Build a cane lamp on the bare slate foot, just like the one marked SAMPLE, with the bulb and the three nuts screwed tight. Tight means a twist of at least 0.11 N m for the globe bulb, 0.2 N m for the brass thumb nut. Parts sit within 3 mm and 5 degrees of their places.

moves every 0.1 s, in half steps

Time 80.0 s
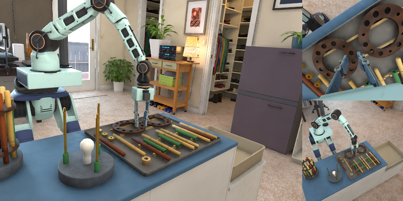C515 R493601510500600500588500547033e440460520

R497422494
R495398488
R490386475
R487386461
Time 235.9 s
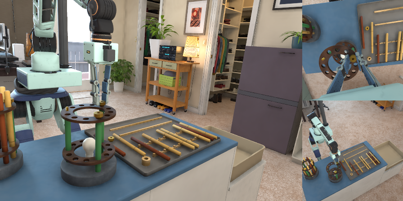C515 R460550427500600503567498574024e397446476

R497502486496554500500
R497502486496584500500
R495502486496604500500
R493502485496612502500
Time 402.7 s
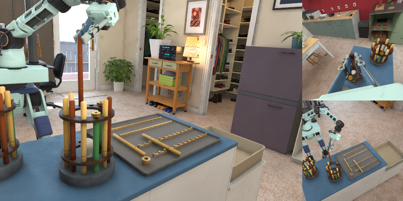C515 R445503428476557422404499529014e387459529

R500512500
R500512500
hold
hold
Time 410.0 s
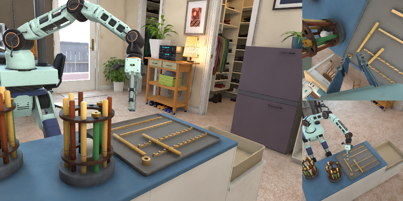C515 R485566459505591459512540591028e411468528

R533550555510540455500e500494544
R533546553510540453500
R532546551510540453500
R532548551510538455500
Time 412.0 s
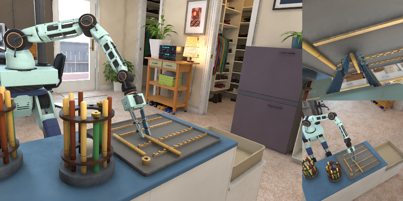C515 R498603480539582458573500568028e417485547

R500506500
R500500500
hold
R500500500500500500472
hold
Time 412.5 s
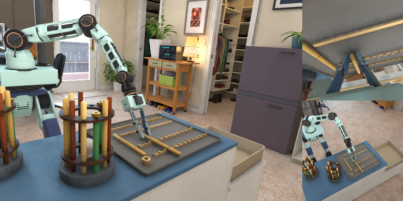C515 R498603480539582458573500568025e418486547

hold
hold
hold
hold
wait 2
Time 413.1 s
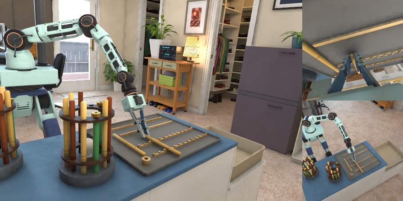C515 R498604480539582458573500568014e418486547

R500480500
R498458498500500502500
R493430489497492510500
R486414477494480521500
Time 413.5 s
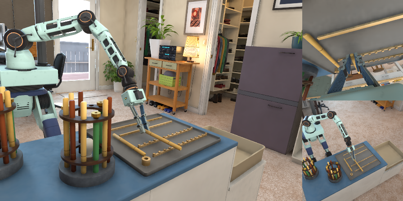C515 R497595480537583458571503570014e415479546

R479412466491470531500
R476418458487464537500
R476422454483462540500
R476424456483460540500
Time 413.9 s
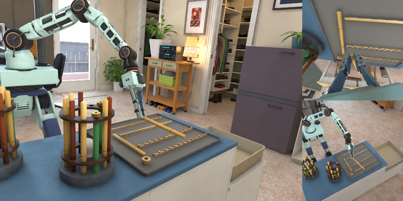C515 R493578472528587459551523583014e411468539

R474424456485462539500
R474424454485462541500
R476424456483462542500e492490483
R476424456483460540500e493490487
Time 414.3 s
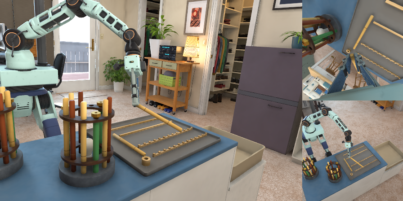C515 R487559461512588454509545589014e408463533

R476422456485460539500e493490485
R474420452485460539500e492490483
R476424454483462540500e493492485
R476424456483462540500e493492487
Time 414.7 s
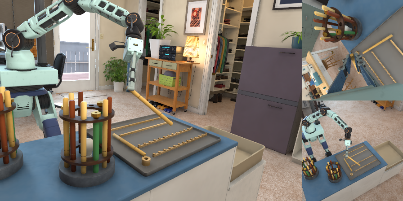C515 R482542451501585447468551580014e406460529

R476422456483460542500e493490489
R476422456485460541500e491488491
R476422456485460539500
R476422456483462540500
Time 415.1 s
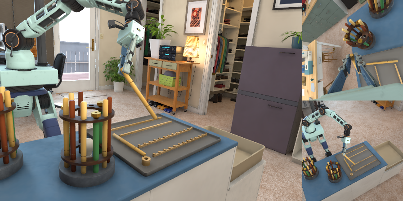C515 R477525441494577437432543559014e404457527

R476422454483460540500
R476424456485460539500
R476422456485460541500
R476422456483462542500
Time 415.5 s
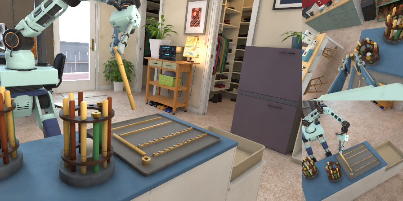C515 R472507431493567426407523529014e399452525

R478434456485462537500
R480450460487466533500
R486486475490478523500
R495522490495490510500
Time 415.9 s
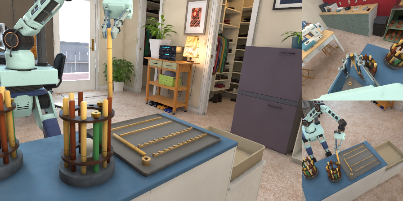C515 R467497423497559419400501505014e395447525

R500524498
hold
hold
hold
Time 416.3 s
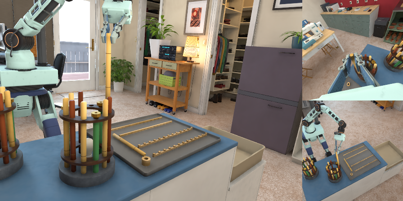C515 R467500423497558418400500504014e395447526

hold
R500502500
R500508500
R498512500
R498512500
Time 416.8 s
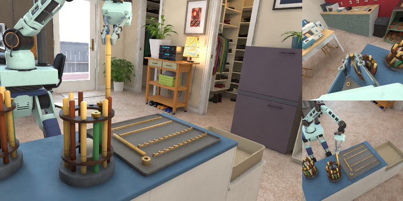C515 R467502423497558419400500504014e395447526

R498510500
R500510500
R500512500
R500512502
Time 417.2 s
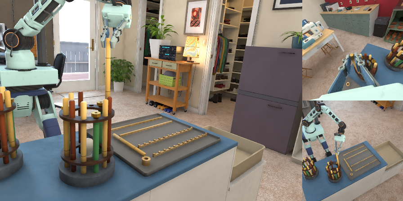C515 R467504423497558418400500504014e395447526

R500512500
R500508500
R500504500
hold
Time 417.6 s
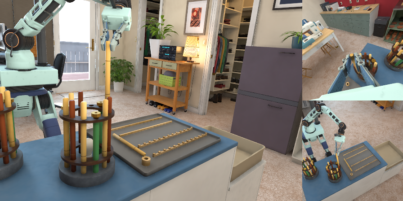C515 R467506423497558418400500504014e396448526

hold
R500508500
R500524500
R502548500500500502500
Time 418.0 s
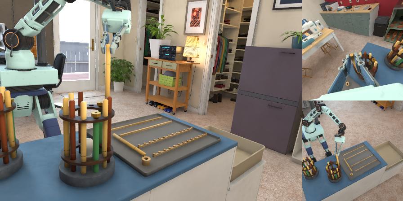C515 R467510423497558419400500504014e396448526

R502572500
R502588500
R502590500
R502582500
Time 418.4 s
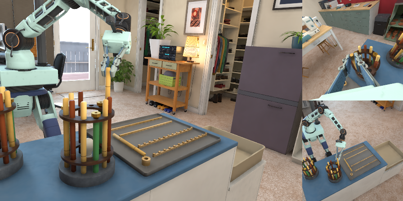C515 R467529423497558418400499504014e402455527

R502566500
R502548500
R500536500
R500536500
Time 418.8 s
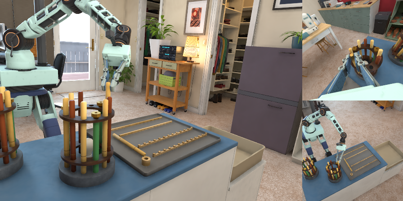C515 R467539423497558419400500504014e405460527

R500544500500500502500
R500544500
R500532500
R500516500
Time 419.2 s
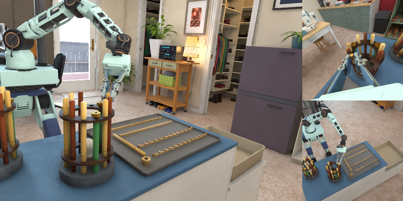C515 R467547423496558418400499504014e408464527

R500506500
hold
hold
R500500500500500500510
R500500500500500500507
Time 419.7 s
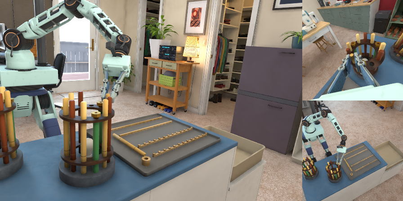C515 R467548423496558419400499504016e409465527

hold
hold
hold
hold
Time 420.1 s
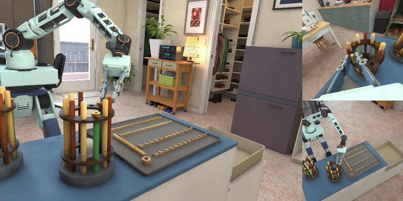C515 R467548423496558419400499504022e409465527

hold
R500484500
R500466500
R498446500
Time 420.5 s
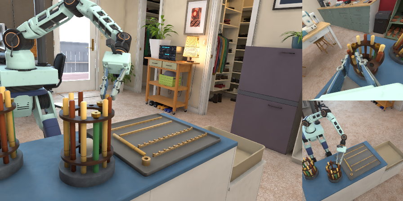C515 R468544423496558419400499504022e407463527

R498434500
R498442500
R500460500
R502480500
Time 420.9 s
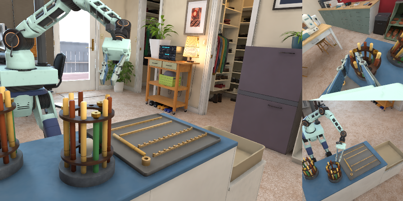C515 R467532423496558419400499504022e403457526

hold
hold
hold
B496498500
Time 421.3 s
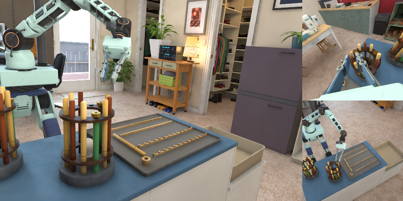C515 R467531423496558419400499504022e403456526

B484493501
B471488501
B462484501
B464485501
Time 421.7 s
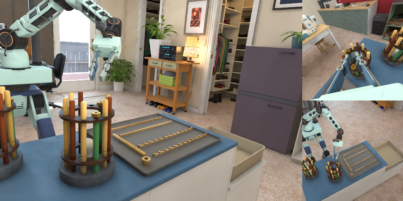C515 R457531429496558419400499504022e393457531

B475489501
B489496500
R502504498500500500500
R502502500
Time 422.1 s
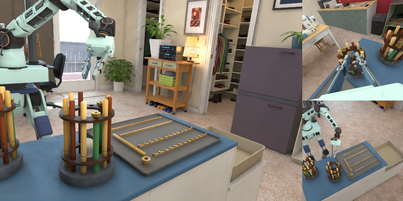C515 R451532432497558418400499503022e386456535

hold
hold
hold
R500500500500500498503
R501502506501506494500
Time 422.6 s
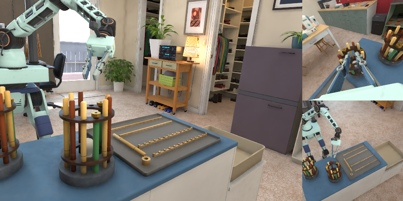C515 R451531432497558418400499503022e386456535

R503506514505512486500
R508520523510522473500
R507534532513532463500
R507544538515538459500
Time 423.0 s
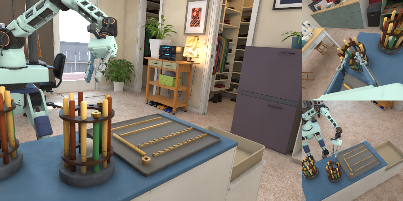C515 R452535437496564423404517520025e387457535

R510548541516540456500
R511546539516538456500
R511546539516538454500
R509546539516540454500
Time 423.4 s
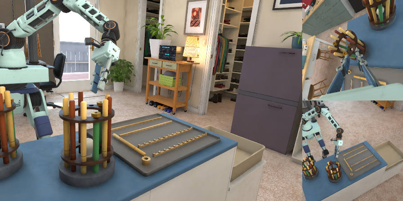C515 R454546446497574433425543550025e388459536

R509544539516540454500
R509544539516538454500
R511542539516538454500
R511544539516538454500
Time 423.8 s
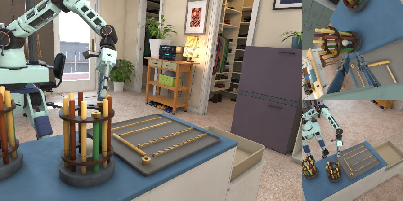C515 R456556454505581442461555574025e388458538

R511546539516538456500
R510546541516540456500
R509544539516538456500
R511544539516538454500
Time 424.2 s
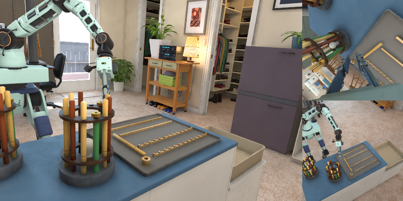C515 R458564462515584448499553585025e388458543

R511544539516538454500
R511544539516538454500
R511544539516540454500
R511544539516538456500
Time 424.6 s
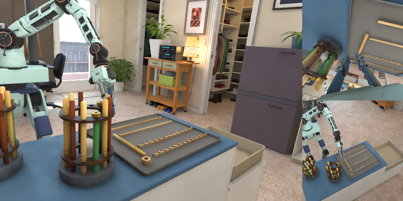C515 R461575472531582452545532583025e389460549

R512546541516538456500
R511550537515536459500
R509558533513534463500
R506556522508522475500
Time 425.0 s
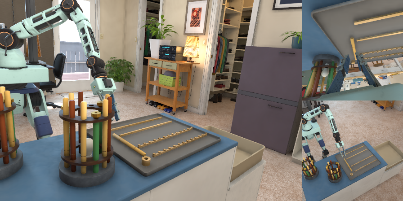C515 R463587480542576450573505568025e393467557

R501546508503508490500
R500528502
R500510500
hold
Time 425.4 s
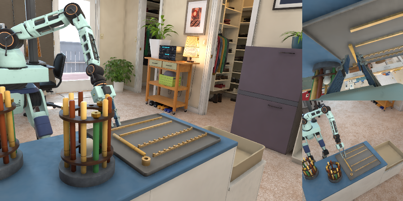C515 R463593481544574449576500565025e395472557

hold
hold
R500512500502500500496
R500524500
R500534500500498500500
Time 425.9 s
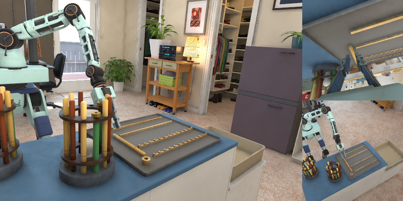C515 R463595481544575450576500566022e396474556

R500536502
R500534500
R500528500
R500516500
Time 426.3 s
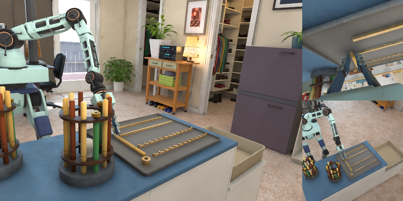C515 R463602481544575450575500566021e398479555

R500506500
hold
hold
R500500500500500500479
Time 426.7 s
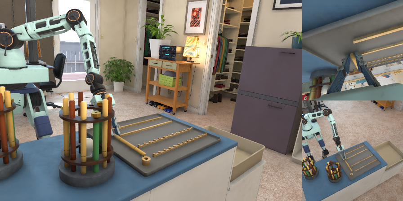C515 R463604481544575450575500566021e399480555

hold
hold
hold
hold
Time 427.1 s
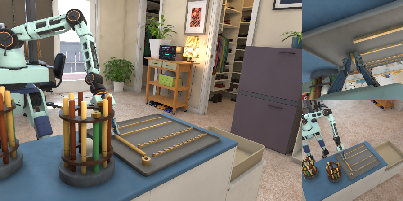C515 R463604481544575450575500566014e399480555

hold
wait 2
R500480500
R500456498498498502500
R497426490497490510500
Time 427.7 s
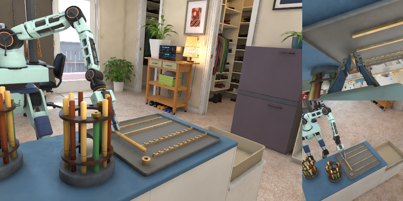C515 R463597481544575451574502568014e397476555

R494408480494480521500
R491404471489470531500
R491410463485464539500
R492414458485460541500
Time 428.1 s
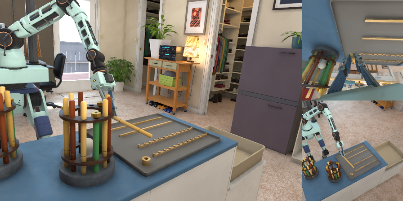C515 R461577474536581454552524582014e389460549

R490414459485460541500
R490412459485460541500e469460467
R491414461485460539500
R491414461483458542500
